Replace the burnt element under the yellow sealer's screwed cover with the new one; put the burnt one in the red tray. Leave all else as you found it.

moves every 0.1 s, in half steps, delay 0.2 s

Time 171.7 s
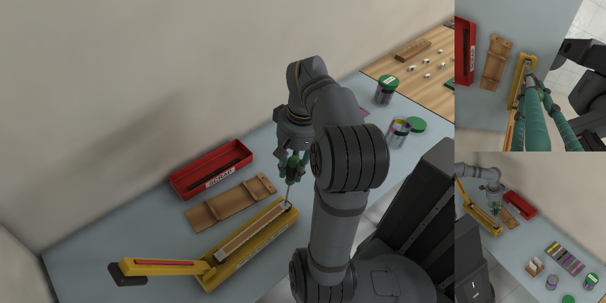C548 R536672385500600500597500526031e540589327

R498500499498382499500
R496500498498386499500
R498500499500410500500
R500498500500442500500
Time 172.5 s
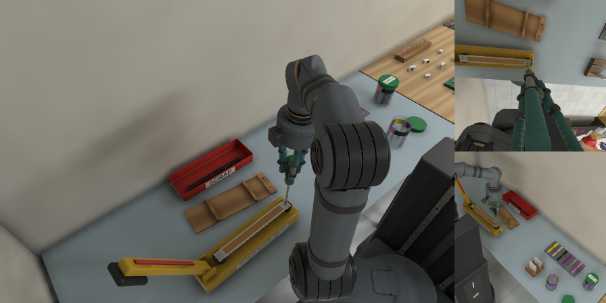C548 R536672385500600500505500600031e540588328

hold
hold
hold
R498500499
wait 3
R502506501500502500500
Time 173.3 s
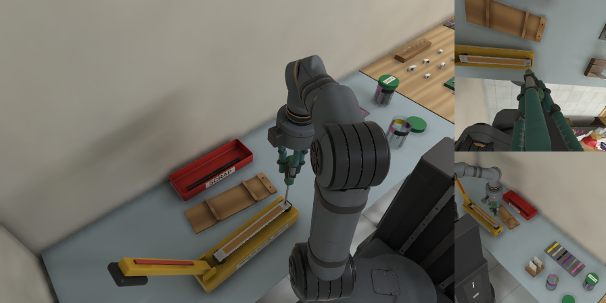C548 R536672385500600500505500600031e540588328

R504512502500514500500
R502510501500552500500
R502510501500592500500
R502510501499612497500
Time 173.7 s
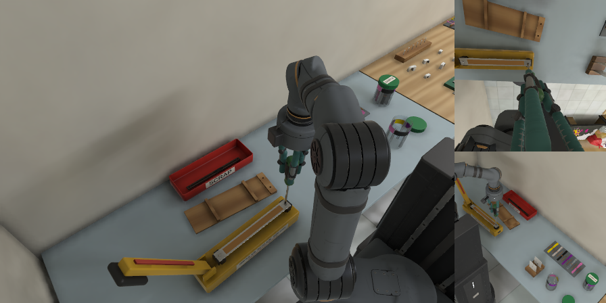C548 R536673385499600500509500600031e540588328

R502510501498618499500
R504510500500618500500
R503510499500616500500
R501510498498616499500
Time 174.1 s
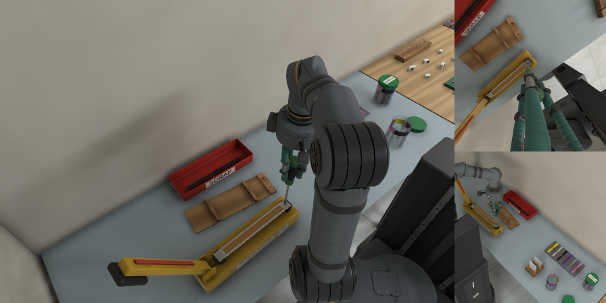C548 R536673386499600500582501557031e540589328

R499506497500616500500
R501506498500616500500
R501506498499616502500
R501506498499618502500
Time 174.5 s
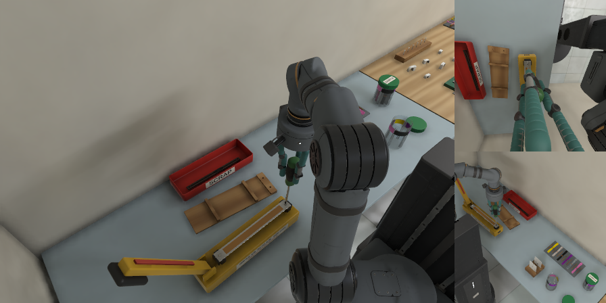C548 R537673385500600500597500475031e540589328

R499506497500616500500
R499506497500614500500
R499504497500614500500
R498504499500616500500
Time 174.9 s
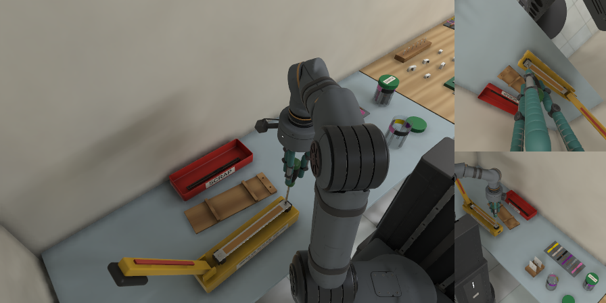C548 R537674385500600500543500410031e540589327

R498504499500612500500
R500500500500490500500
hold
hold
